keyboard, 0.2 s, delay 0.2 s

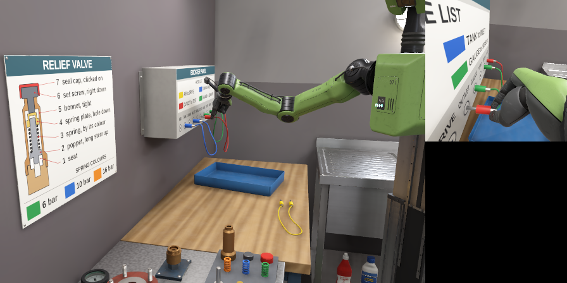R 5 249 1643, -42 87 27, 41 -9 91, 0, tips 13 35 124, 17 54 126, 7 45 65, -10 42 58. Base. Camera 599, 0 22 98, 100 -1 0

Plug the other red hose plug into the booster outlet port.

> a3 f1 w1 k1 thumb 1 3 0 index 0 -2 0 middle 0 0 -1 ring 0 0 -1
